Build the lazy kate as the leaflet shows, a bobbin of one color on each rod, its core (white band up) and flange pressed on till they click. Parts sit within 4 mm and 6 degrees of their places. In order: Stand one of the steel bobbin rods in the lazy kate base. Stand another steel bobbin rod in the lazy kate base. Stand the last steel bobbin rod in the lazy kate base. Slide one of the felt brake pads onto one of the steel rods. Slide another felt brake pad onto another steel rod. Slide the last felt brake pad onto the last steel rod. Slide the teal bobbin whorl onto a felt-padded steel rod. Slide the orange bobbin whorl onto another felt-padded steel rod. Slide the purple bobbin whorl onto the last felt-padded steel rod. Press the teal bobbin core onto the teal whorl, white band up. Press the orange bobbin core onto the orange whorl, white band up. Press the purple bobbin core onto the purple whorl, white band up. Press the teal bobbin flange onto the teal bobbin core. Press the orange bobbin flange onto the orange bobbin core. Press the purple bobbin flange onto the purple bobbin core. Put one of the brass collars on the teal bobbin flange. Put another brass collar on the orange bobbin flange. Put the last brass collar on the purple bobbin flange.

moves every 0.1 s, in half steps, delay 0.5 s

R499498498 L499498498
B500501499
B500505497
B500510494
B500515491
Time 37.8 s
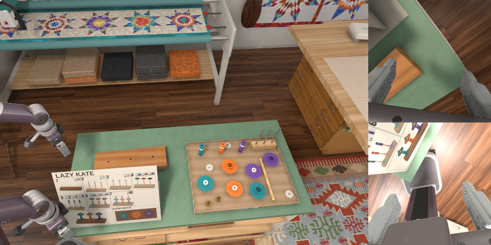C554 R395734304500600500571500430094e371623268 L368737387499600499429500570094e329635351

B501519488
B501524485
B501529481
B501534478
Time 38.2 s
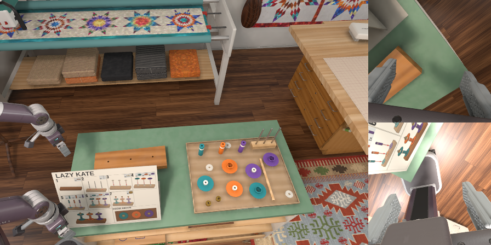C554 R395734304500600500571500429094e370623268 L368737388499600499430500571094e329635352

R496498501 B502538476
B502542474
B502546471
B502550468
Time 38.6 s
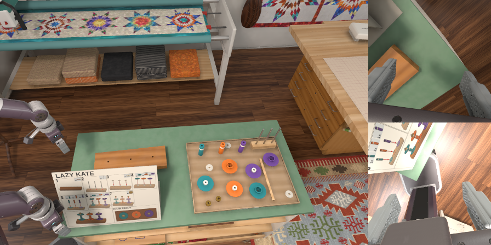C554 R388734308500600500567500426094e363623273 L366737393499600499433500574094e325635359

B503554465
B503558463
B503561462
B503563460
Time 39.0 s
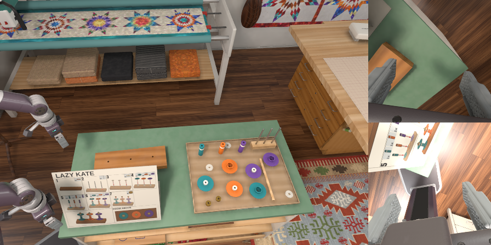C554 R379734316500600500561500421094e351623283 L363737403499600499439500580094e320635370

B504566458
B504569456
B504571455
B504573454
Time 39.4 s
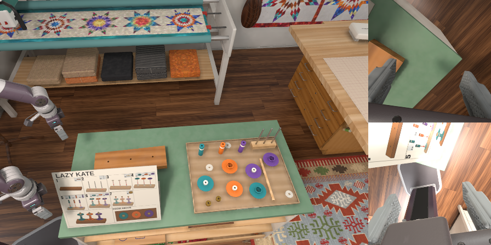C554 R366734327500600500552500414094e336623297 L361737415499600500449500586094e315635387

B504574453
B504575452
B505577451
B505577451
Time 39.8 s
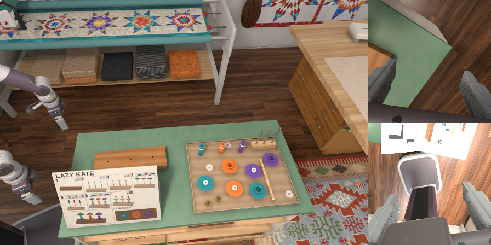C554 R356734340500600500542500409094e320623316 L360737428499600500459500591094e311635408

B505577451
B505577451
B505577451
B505576452
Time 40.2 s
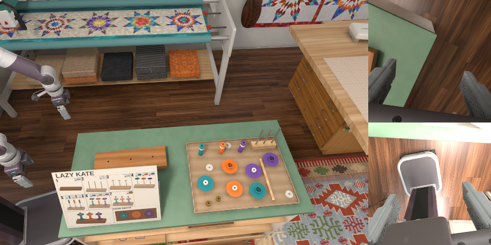C554 R344734358500600500528500404094e305623339 L360737445499600500472500596094e309635432

B504575453
B504574453
B504573454
B504571455
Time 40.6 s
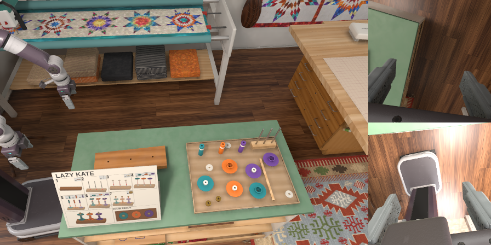C554 R335734378500600500514500401094e294623364 L364737461499600500486500599094e311635456

B504568457
B504565458
B504563460
B503560462
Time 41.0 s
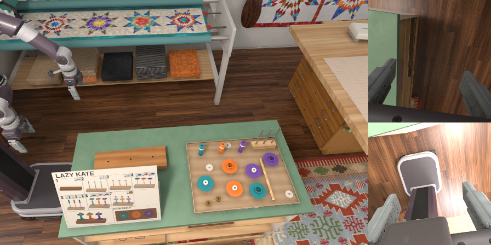C554 R329734398500600500500500400094e286623390 L369737477499600500500500600094e316635479

B503556464
L498498500 B502553466
B502550469
B502546471
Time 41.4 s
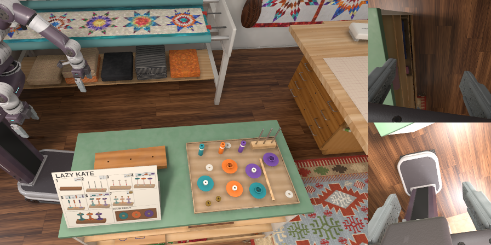C554 R326734417500600500488500401094e283623414 L376737490499600500512500599094e323635498

B502541474
B502537477
B501532479
B501528482
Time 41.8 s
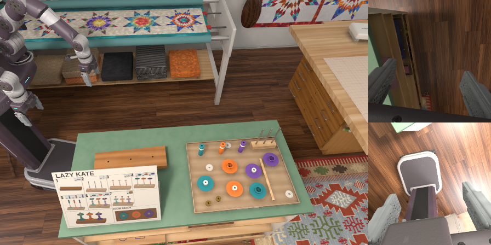C554 R325734432500600500478500402094e282623434 L382737500499600500522500597094e331635513

B501523485
B501519488
B500514491
B500509495
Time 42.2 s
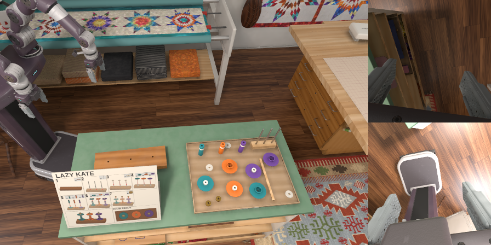C554 R326734444499600500471500404094e283623447 L388737507499600500530500595094e337635523

hold
hold
hold
B500501498
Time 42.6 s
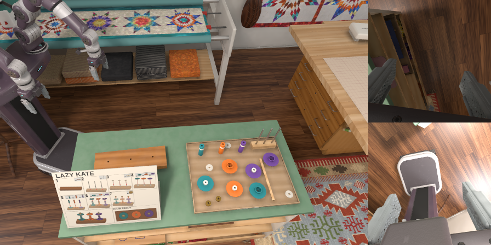C554 R327734449500600500468500405094e284623454 L390737510499600500533500595094e341635528

B502506491
B504513481
B506520469
B508527458
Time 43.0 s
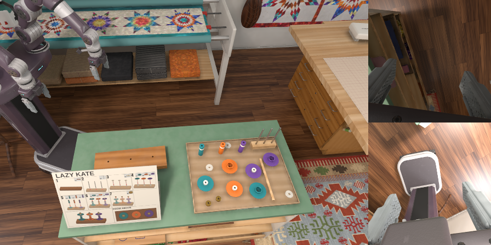C554 R327734449500600500467500405094e284623455 L390737510499600500533500594094e341635529

B510533449
B512538441
B513543433
B515547427
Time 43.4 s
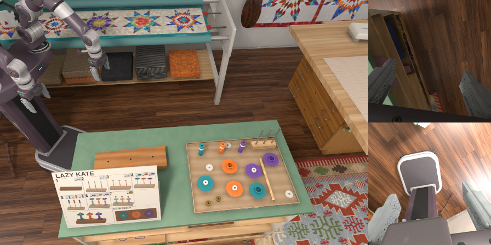C554 R326734450500600500461500408094e284623458 L394737506499600501539500592094e345635529

B517550423
B518551420
B517552418
B517552419
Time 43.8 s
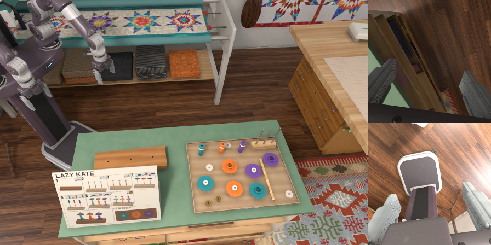C554 R325734453500600500447500415094e285623469 L401737498499600501553500585094e357635528

B517551421
B517548424
B515545429
B513541436
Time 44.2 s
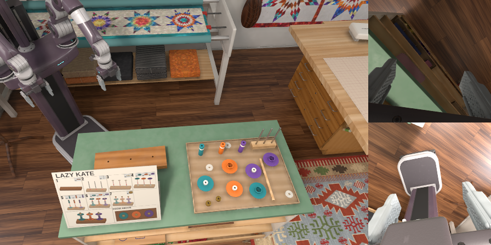C554 R326734457500600500429500430094e290623482 L410737484499600501571500570094e374635523

B511536444
B510530453
B507524462
B505517473
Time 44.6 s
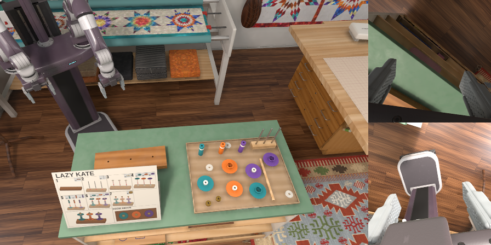C554 R327734462500600500415500447094e298623493 L415737469499600501585500553094e388635514

B503510484
B502505494
B502508499
B504517500
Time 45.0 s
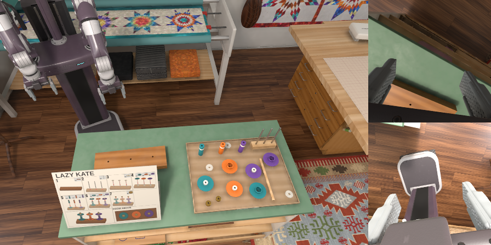C554 R328734464500600500408500461094e303623500 L416737457499600501592500539094e396635507

B506528498
B509537497
B511546497
B513553496
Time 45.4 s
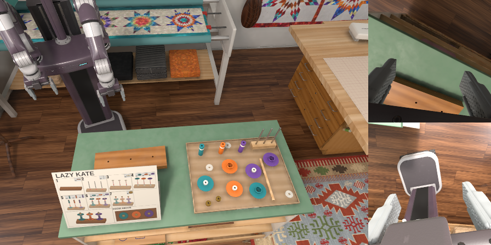C554 R329734464500600500407500463094e306623501 L416737456500600501593500537094e399635506

B515559495
B516564495
B516567495
B517567495
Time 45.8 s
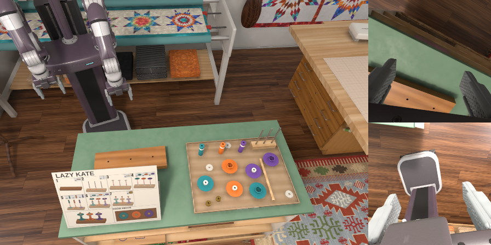C554 R344734467500600500407500463094e321623503 L431737458500600501593500537094e414635508

B517567495
B516565495
B515561495
B514555495
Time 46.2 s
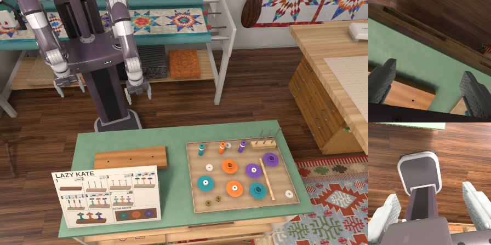C554 R369734470500600500406500465094e347623507 L457737460500600501594500535094e440635510

B512548496
B510540497
B507531498
B505521498
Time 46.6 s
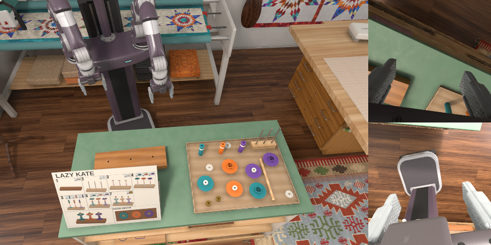C554 R397734474500600500406500466094e374623511 L484737462499600501594500534094e467635513

B503510499
B501505496
B501507489
B503514478
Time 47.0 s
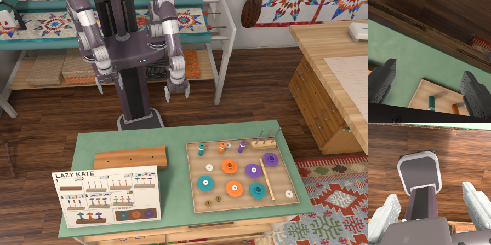C554 R414734476499600500406500467094e391623513 L501737463499600501594500533094e485635514

B506521467
B508528456
B510533447
B511538439
